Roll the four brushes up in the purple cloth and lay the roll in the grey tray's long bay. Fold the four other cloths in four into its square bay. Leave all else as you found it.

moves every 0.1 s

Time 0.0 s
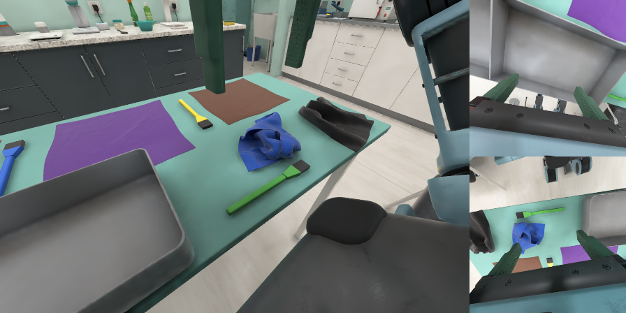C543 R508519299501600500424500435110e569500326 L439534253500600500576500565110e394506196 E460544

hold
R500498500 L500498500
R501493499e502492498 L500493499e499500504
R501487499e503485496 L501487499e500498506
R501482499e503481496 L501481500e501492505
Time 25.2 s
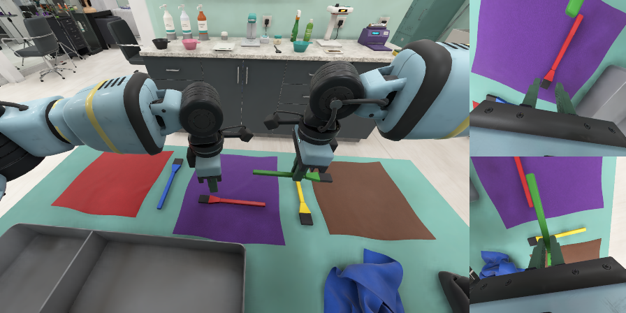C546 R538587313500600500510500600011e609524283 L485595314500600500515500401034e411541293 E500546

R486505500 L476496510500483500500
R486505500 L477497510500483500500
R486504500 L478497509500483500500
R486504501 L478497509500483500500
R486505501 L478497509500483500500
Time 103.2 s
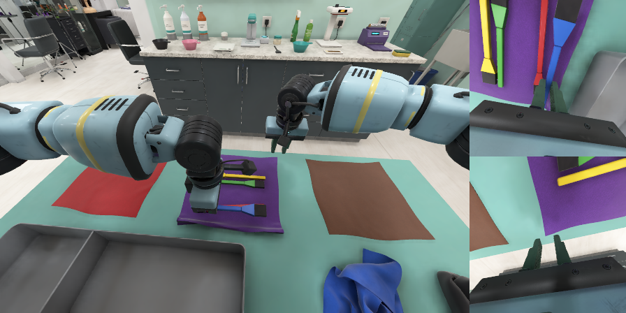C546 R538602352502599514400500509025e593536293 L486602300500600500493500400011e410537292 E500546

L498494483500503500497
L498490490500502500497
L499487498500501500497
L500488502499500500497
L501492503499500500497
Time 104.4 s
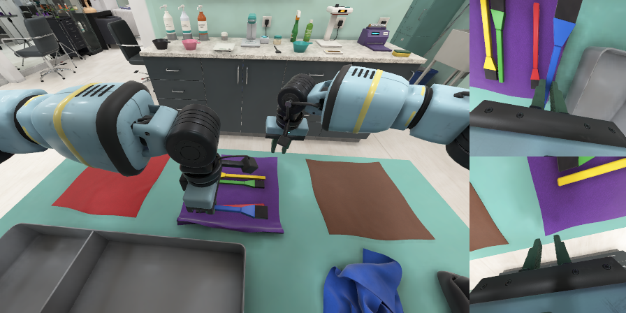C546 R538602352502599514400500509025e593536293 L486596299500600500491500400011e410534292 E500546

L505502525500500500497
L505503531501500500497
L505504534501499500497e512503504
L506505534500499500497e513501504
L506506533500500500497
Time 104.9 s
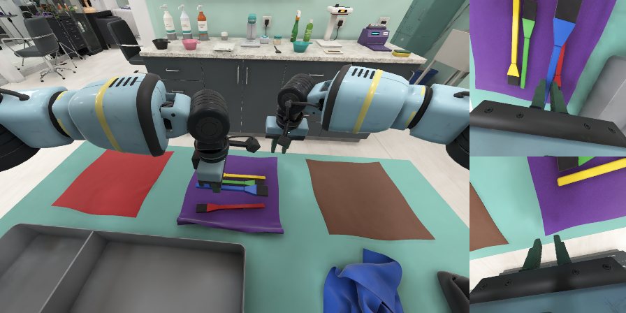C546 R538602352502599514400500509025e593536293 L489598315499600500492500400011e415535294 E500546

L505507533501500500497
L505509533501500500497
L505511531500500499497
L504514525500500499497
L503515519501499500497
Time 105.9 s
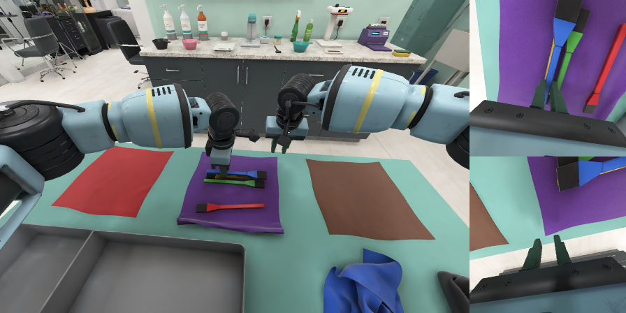C546 R538602352502599514400500509025e593536293 L491609334499600501492501400011e424543296 E500546

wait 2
L500501500
L500503500
L500504500
L500503500
L500503500e501497500
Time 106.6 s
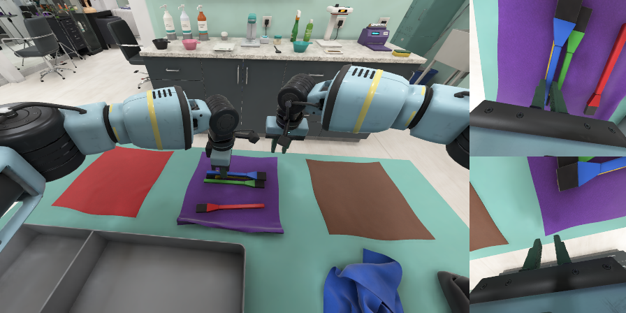C546 R538602352502599514400500509025e593536293 L491610334499600501492501400011e424544296 E500546

L500503500
L500503500
L500504500
L500500500
hold
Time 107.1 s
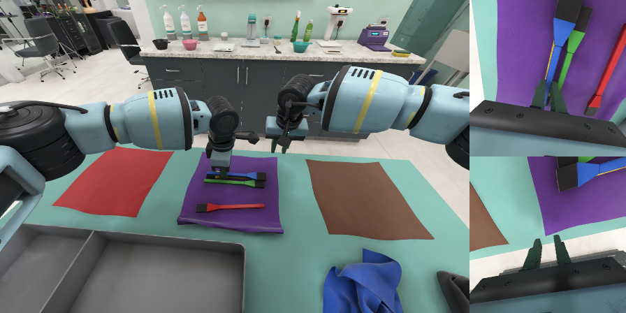C546 R538602352502599514400500509025e593536293 L491611334499600501492501400011e425543297 E500546

hold
R500499500
hold
hold
L500500500500500500509
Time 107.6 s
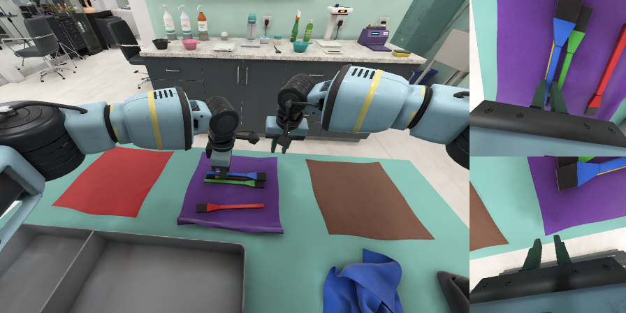C546 R538602352502599514400500509025e593536293 L491611334499600501492501400011e425543296 E500546

hold
L500500500500500500510
L500500500500500500509
hold
hold
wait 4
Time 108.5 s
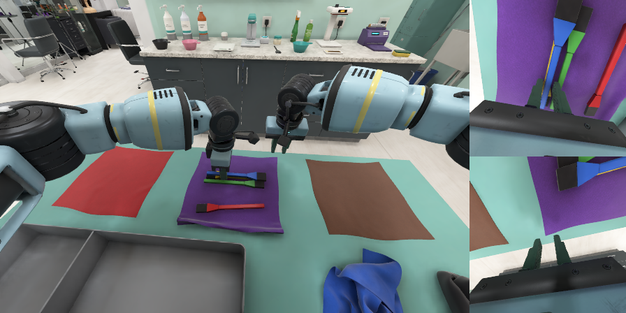C546 R538602352502599514400500509025e593536293 L491611334499600501492501400020e425543296 E500546

L500492500
L500485498500500500503
L501486488500499500500
L503492476499498500503
L504495470
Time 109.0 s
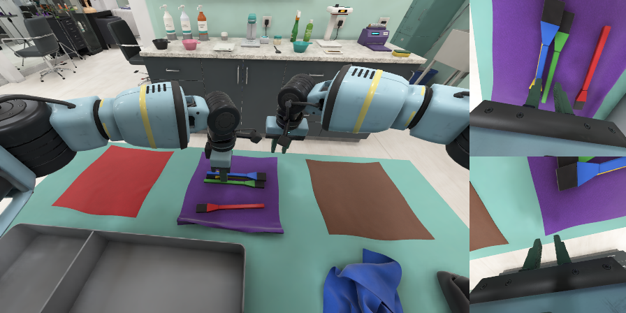C546 R538602352502599514400500509025e593536293 L492605327500600500494500400024e423541296 E500546

L504497469499498500500e492494498
L503499468499497500500e492495498
L503500468e495498499
L503502471499498500500e496499499
L502504476500497500500
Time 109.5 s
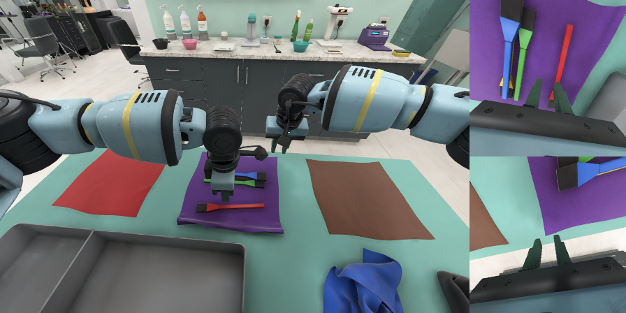C546 R538602352502599514400500509025e593536293 L494605311500600500498500400024e419539295 E500546

L501505482
L501506488499499500500
L501503494499499500500
hold
hold
hold
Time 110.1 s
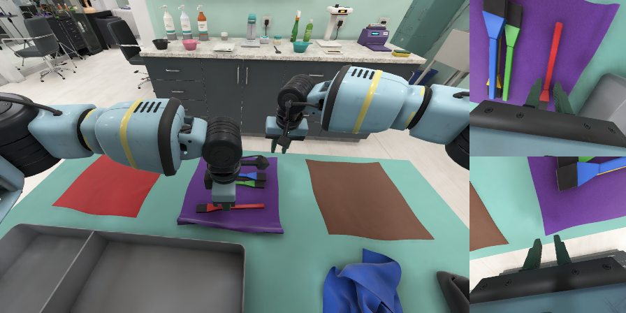C546 R538602352502599514400500509025e593536293 L494607307500600500500500400024e419540295 E500546

L500502500
L500505500500499500500
L500508500500498500500
L500509500500497500500
L500509499
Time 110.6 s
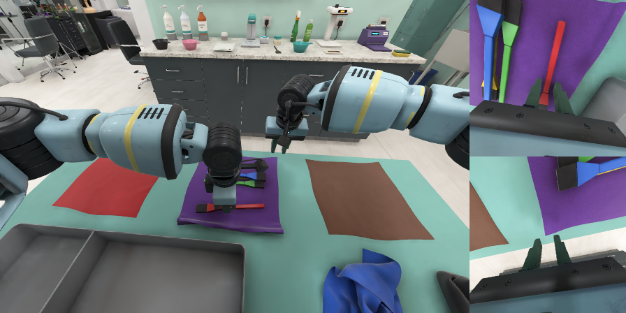C546 R538602352502599514400500509025e593536293 L494611307500600500503500400024e419542295 E500546

L500508499501498500500
L500506500
L500505500500499500500
hold
hold
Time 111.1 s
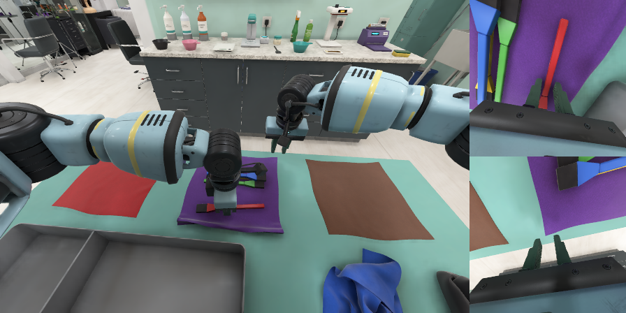C546 R538602352502599514400500509025e593536293 L495613306500600500505500400024e419544295 E500546

hold
L500500500500500500494
hold
L500500500500500500494
L500500500500500500494
hold
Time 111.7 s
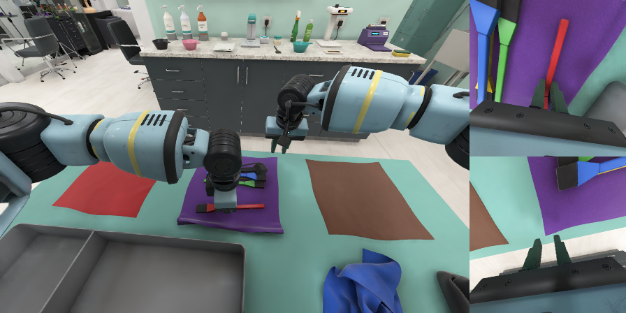C546 R538602352502599514400500509025e593536293 L495613306500600500505500400012e419544295 E500546

hold
L500500500500500500496
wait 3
L500500500500500500497
L500500500500500500497
L500500500500500500497
L500500500500500500497
L500500500500500500497
L500500500500500500497
L500500500500500500497
L500500500500500500497
L500500500500500500497
L500496501500500500497
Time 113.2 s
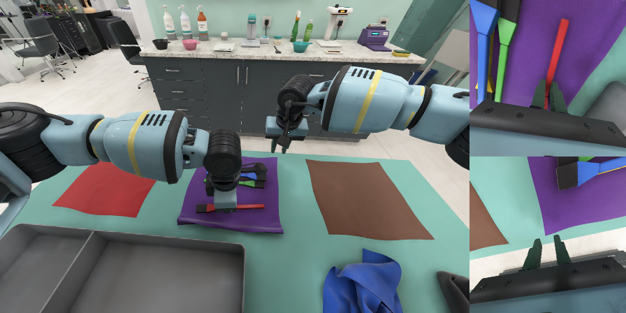C546 R538602352502599514400500509025e593536293 L494613306500600500505500400011e419544295 E500546

L500490502500501500497
L500486507500503500497
L501486514500505500497
L503488521500506500497e506492501
L504492525500506500504e507493501
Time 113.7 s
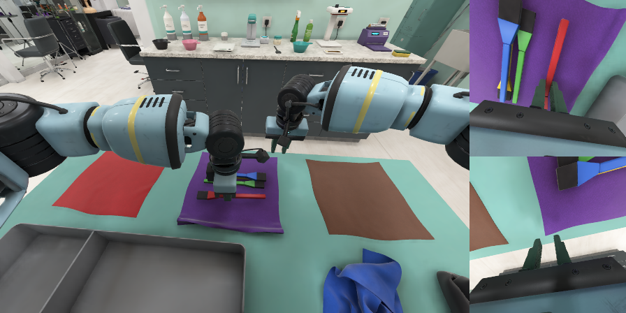C546 R538602352502599514400500509025e593536293 L495606313500600500497500400011e420540296 E500546

L504495526500505500500
L504497527500504500500
L504501525
L504504521501502499500
L502506515
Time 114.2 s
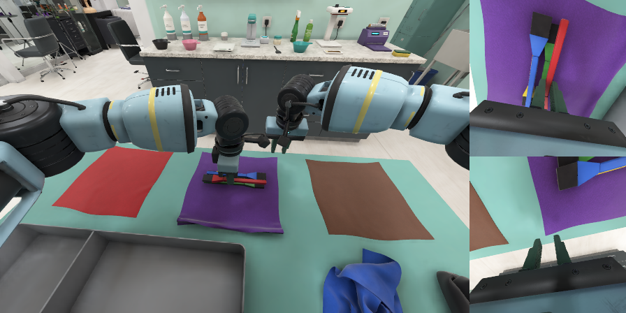C546 R538603352502599514400500509025e593536293 L497607326500600500492500400011e426541296 E500546

L501508507
L500507501
L500504500
hold
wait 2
L500500500
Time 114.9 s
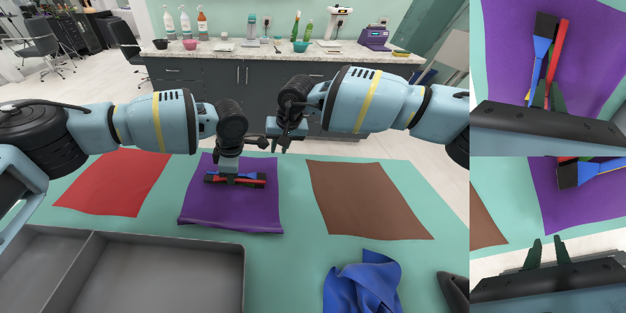C546 R538602352502599514400500509025e593536293 L497609327501600500491500400011e426543297 E500546

L500502500
L500503500
L500504500
L500503500
L500503500
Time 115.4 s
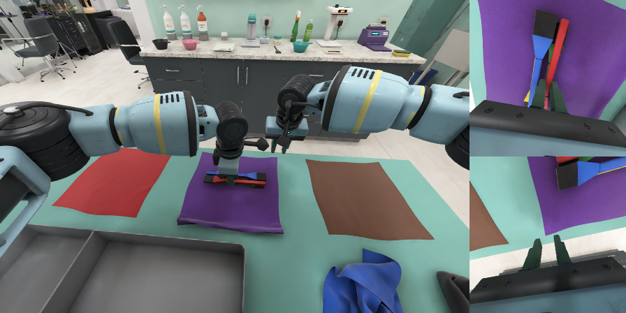C546 R538602352502599514400500509025e593536293 L497611327501600500491500400011e426544297 E500546

L500503500
L500504500
L500500500
hold
hold
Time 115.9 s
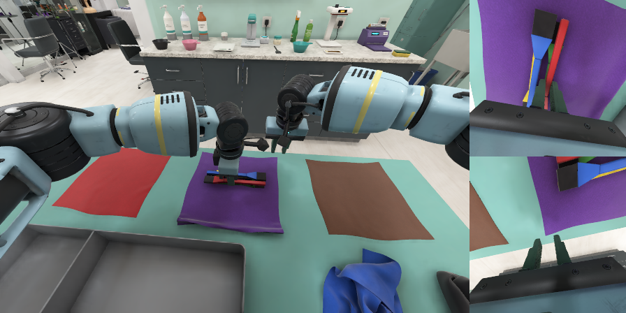C546 R538603352502599514400500509025e593536293 L497611327500600500491500400011e426544297 E500546

hold
hold
hold
L500500500500500500507
hold
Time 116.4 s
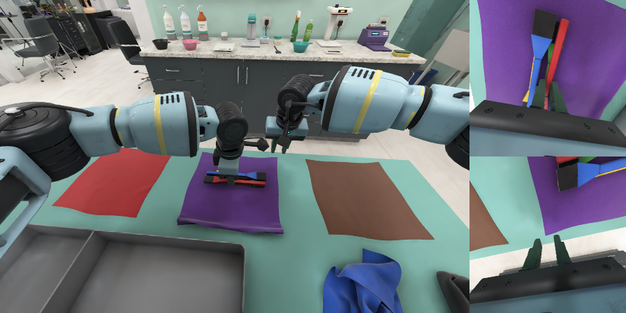C546 R538602352502599514400500509025e593536293 L497611327500600500491500400011e426544297 E500546

L500500500500500500510
L500500500500500500506
hold
hold
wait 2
L500491500
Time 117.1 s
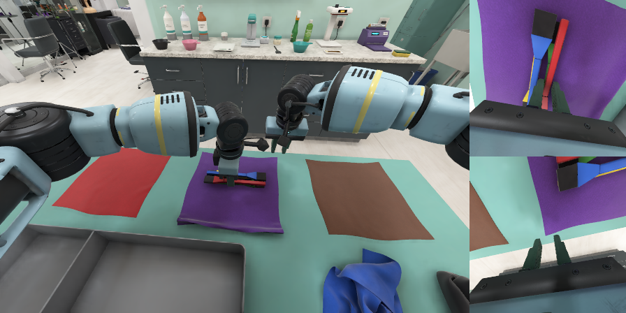C546 R538602352502599514400500509025e593536293 L497611327500600500491500400017e426544297 E500546

L499482500500499500500
L496480504500494500500
L492484508500489500503
L489489511500486500500
L488493513501484500503
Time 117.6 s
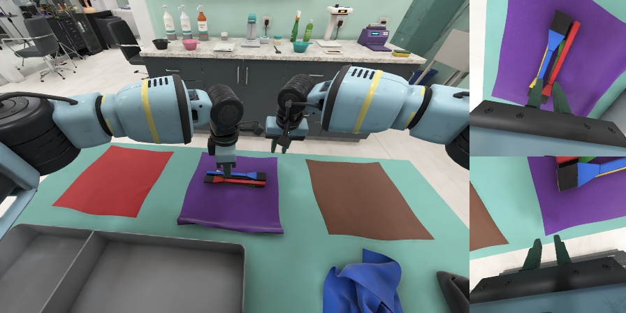C546 R538602352502599514400500509025e593536293 L493602331500600501509501400021e424540296 E500546

L489496513501484500500
L489497512501484499500
L489497512501484499500e494497499
L489498513501484500500e497494499
L489499512501484500503
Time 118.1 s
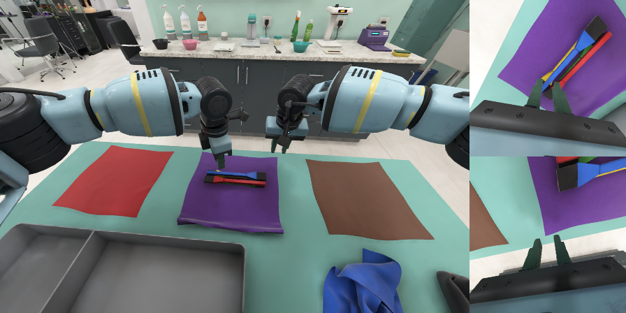C546 R538603352502599514400500509025e593536293 L487601338501600503538502407024e421539296 E500546

L489499512501484499500
L490500512500484499500
L491499513501484500500
L491500512501484500500
L491500512501484499500
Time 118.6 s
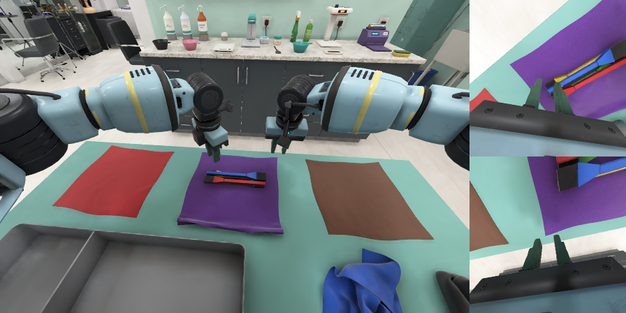C546 R538603352502599514400500509025e593536293 L482601344501600505564503423024e420539295 E500546

L492500512501484499500
R499501500 L492501512501484499500
R499502501 L493502512501484499500
R499502501 L493503513502484499500
R498502501 L494503513502484498500e500498500
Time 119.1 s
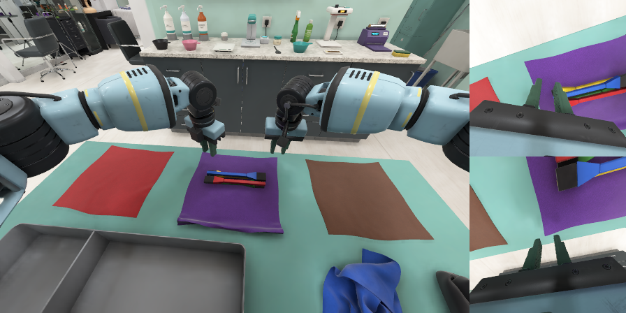C546 R537603352502599514400500509025e592537294 L477602350501600507584503446024e419540295 E500546

R498503501 L494503512502484498500e501499501
R498503501 L493504512502485499500e500502500
R497503501 L494506512502485498500e501504501
R497503502 L495506512502484498500
R497504502 L495506512501484498500
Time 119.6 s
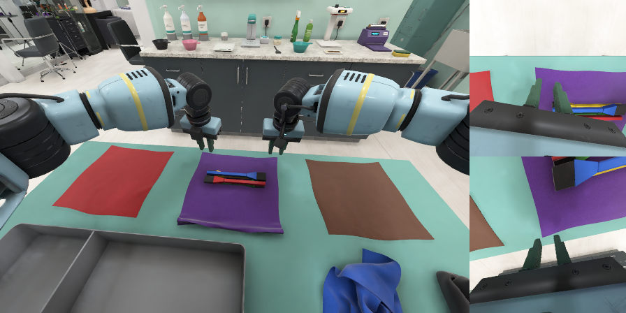C546 R536605353502599514400500509025e591538294 L474604357502599511596502473024e420541295 E500546

R498504502 L496506511501486498500
R498503501 L496506509502488498500
R498502501 L498505506502491499500
R498502500 L498503505501494499500
L500501503500497500500
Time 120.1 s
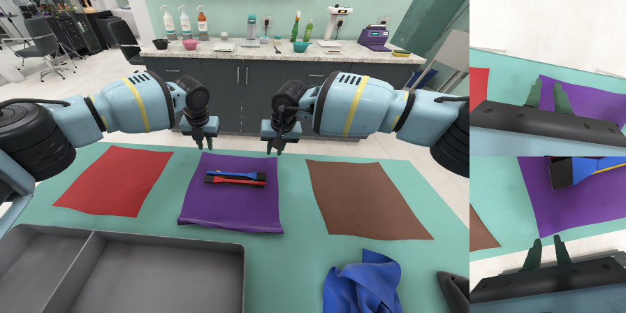C546 R535606354502599514400500509025e590538295 L472607361502599513600499490024e421543296 E500546

L500500501500499500500
hold
hold
R500506501497500501500 L500506500498500500500
R501512502494500501500 L500513501495500501500
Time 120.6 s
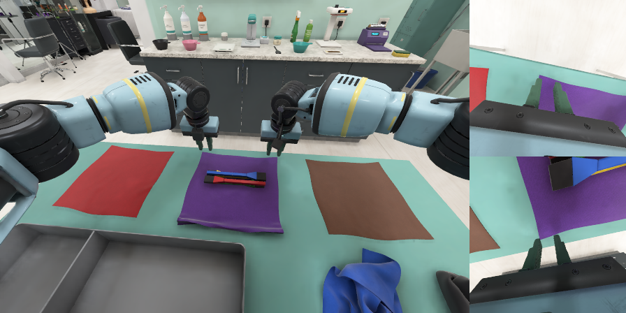C546 R535608354501599511400500509025e589539295 L472608361502599511600499491024e421544296 E500546

R501515503493500501500 L501516502493500501500
R500513503494500501500 L500514502494500501500
R500509502496500500500 L500508500496500501500
R500503500
L500500500
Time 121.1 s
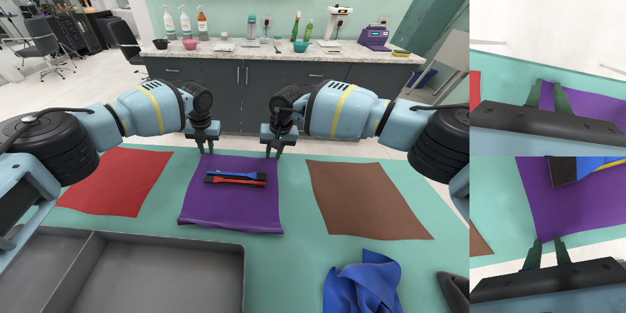C546 R535613354500600503400500509025e585543296 L473613361500600503600500491024e428548297 E500546

hold
hold
R500501501 L500502500
R500503500 L500503500
R500504500 L500503500
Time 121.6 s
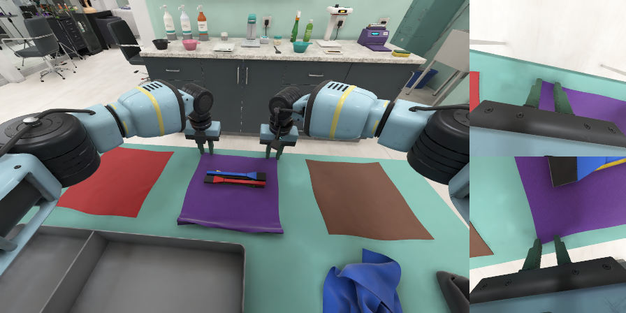C546 R535613354500600503400500509025e585544296 L473614361500600504600500491024e428548297 E500546

R500504500 L500503500
R499503500 L500503500
R498504500500500500495 L501504500500500500496
R498504501 L502504500
R498504501500500500494 L503504500500500500495
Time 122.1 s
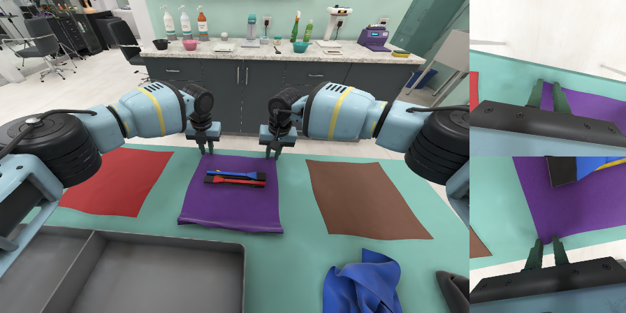C546 R534614355500600504400500509016e584544297 L473614362500600504600500491015e429549297 E500546

R498504501 L503504500
R497504500500500500495 L503504500500500500495
R496504500 L504504500
R497504500499500500497 L503504500500500499497
R497504501 L503504500
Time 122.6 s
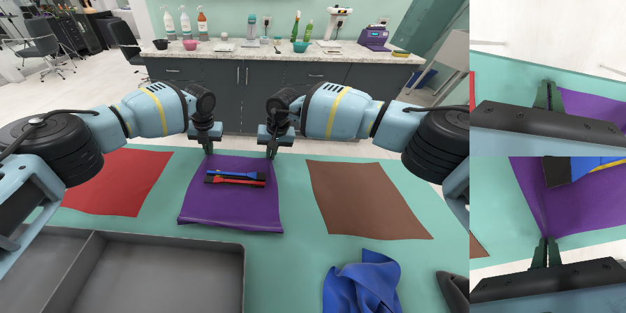C546 R533614355500600503400500510005e583544297 L474614362500600504600500491005e429549297 E500546

R498504501500500500497 L502504500499500500497
hold
hold
hold
R500503500
R500503500500500500504 L500504500500500500504
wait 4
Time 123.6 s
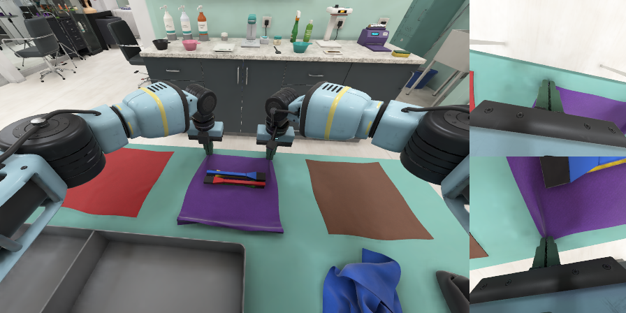C546 R532614355500600504400500510002e583544297 L475614361500600504600500491002e430549297 E500546

R500498499501500500500 L500499499502500499500
R500493497503500500500 L500494497504500499500
R500485495506500499500 L499486495506500499500
R500480493508500499500 L499481493507500499500
R499479491509500499500 L499480491509500499500
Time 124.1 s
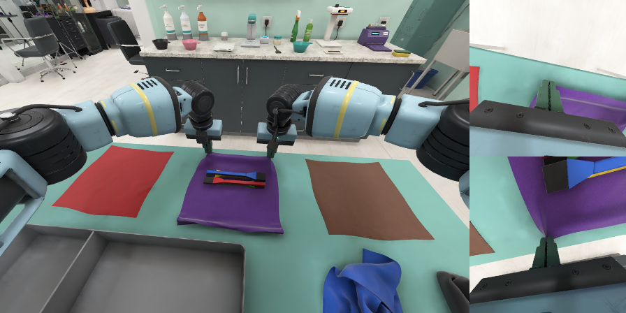C546 R532608353501599512400500510002e587540296 L475609359501599512600500491002e422545296 E500546

R499481490510500499500 L499481490510500499500
R499482489510500499500 L498483488510500499500
R499483487510500499500 L498484486510500499500
R499485485510500499500 L498486484510500499500e478487492
R499488483510500499500 L498487483509500499500
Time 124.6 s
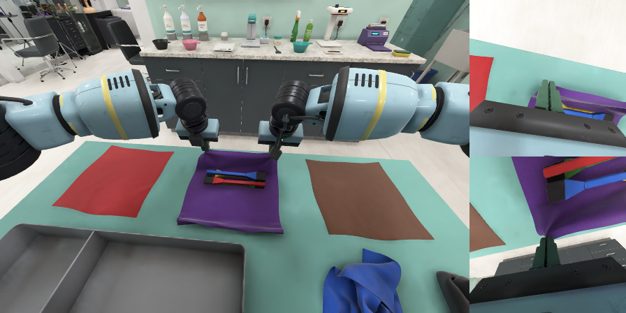C546 R532599346503595531400500510002e596533292 L474600353503595532600500491002e409539292 E500546

R498491482510500499500 L498490482510500499500
R498493481510500499500 L497494481510500499500
R498495481510500499500 L497496481510500499500
R498497480510500499500 L497497481510500499500
R498501480510500499500 L497500480510500499500
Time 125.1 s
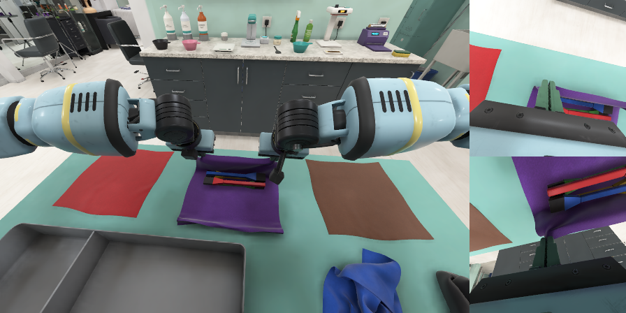C546 R531595336504587549400499509002e600529289 L473596343505587549600500490002e399537288 E500546

R499504480509500498500e499498500 L497504480509500499500
R499506481509500498500e498499501 L497507481509500499500
R499508482509500499500 L497509482510500499500e492507496
R499512483509501499500 L498512484510500500500e495508498
R499514486509501499500 L498513487509500500500
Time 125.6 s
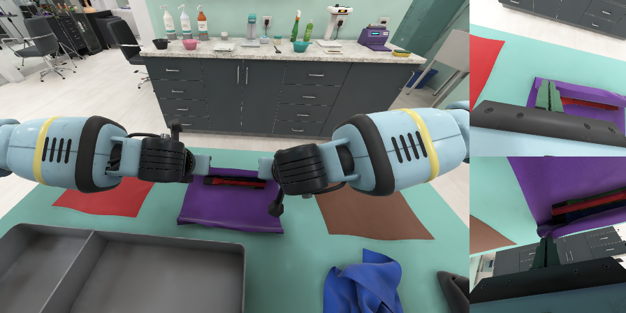C546 R530598326506577563400499510002e599531290 L472599333507576564599500490002e394540285 E500546

R499516489508500499500 L498516489507500499500
R499515492506500499500 L499515492506500499500
R500511495504500499500 L500511495504500500500
R500508497502500499500 L500508497503500500500
R500505499
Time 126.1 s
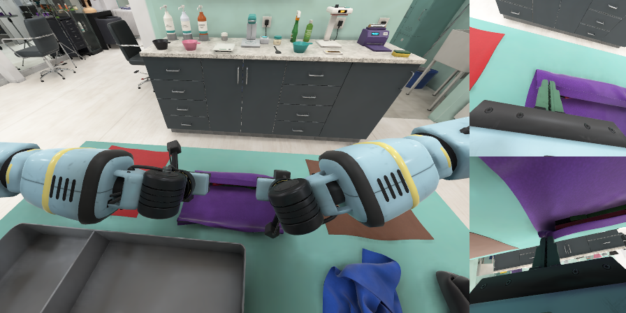C546 R529605322507570571400500510002e596536292 L472606329508570571599500490002e394547285 E500546

L499502500
R500500500500500500500
hold
R501500500501500500510 L500500500500499500510
R502500499 L498499500
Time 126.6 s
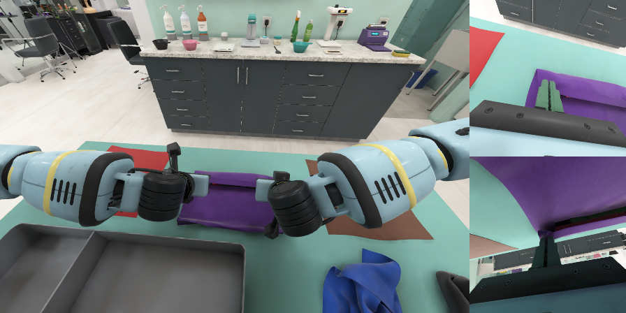C546 R529606322507570571400500510010e595537293 L472606329507569572600500490003e394547285 E500546

R504499499500500500514 L496498500500500501521
R505498499 L495498500
R505498499501500500500 L495498500499499500500
R504499499 L496499500
L498499500500500500500
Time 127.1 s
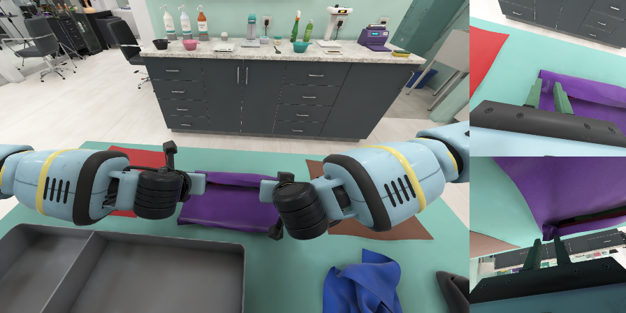C546 R532605322507569572400500510024e598536291 L470605329506570571600500491024e392546284 E500546

hold
hold
R499499499499500500500
R499496495497500500500 L499497496497500501500e499493500
R499492490493499500500 L499493490494500501500e500487500
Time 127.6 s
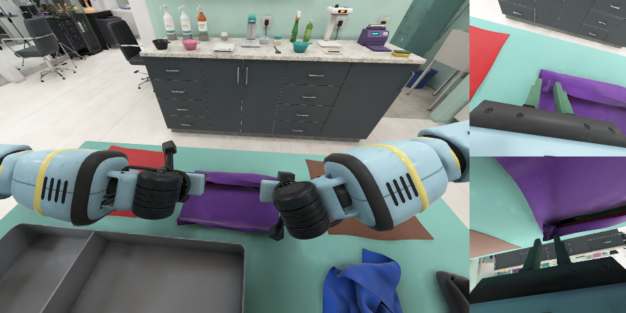C546 R532604321507570571400500510024e598536291 L469605328506571570600500491024e392545283 E500546

R499491485490500501500 L498491484491500501500
R498493481487500501500 L498492480488500501500
R497495479486500501500 L497494480486500502500
R498496479486500501500 L497497480486500502500
R498497480486500502500 L497497480486500501500
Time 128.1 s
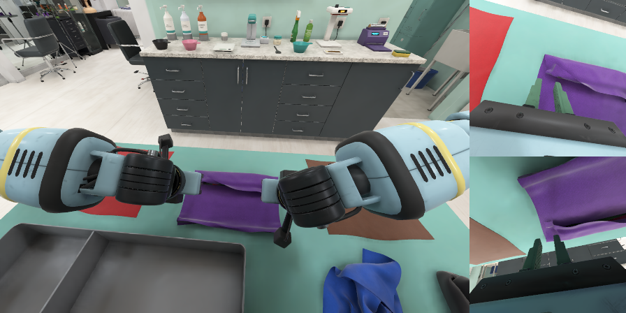C546 R531601311505585553400500509024e601531289 L468601318505584553600500491024e390539282 E500546

R498498480486500502500 L497498479485500501500
R498499480486500501500e504495497 L497499480485500502500e501492499
R498500481486500501500e503495498 L497500480486500502500e502491500
R499500481485500501500 L498500481486500502500
R499501481485500502500 L498501481486500502500
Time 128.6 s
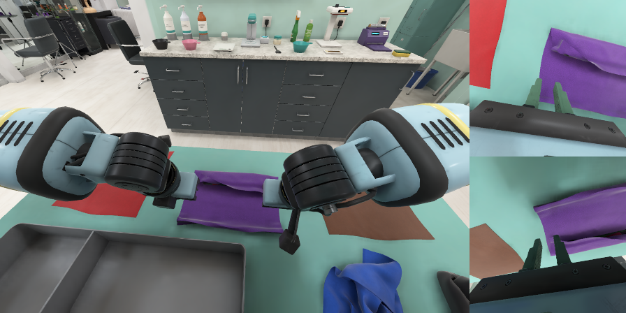C546 R530600300503596529400500509024e603529288 L467600307502596529600500491024e390535282 E500546

R498503482486500502500 L498502482486501501500
R498505483486500501500 L498505483486500501500
R498506485487500501500 L498506485487500502500
R499506487489500501500 L499506487489500502500
R499505490492500501500 L499504490491500501500
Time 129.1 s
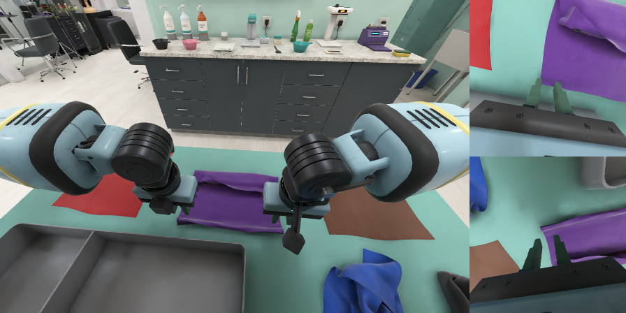C546 R529602291500600505400500509024e604532288 L466603298500600506600501490024e391536282 E500546

R499504493494500501500 L499503493494500500500
L499502497497500500500
hold
hold
hold
R500502498 L500502498
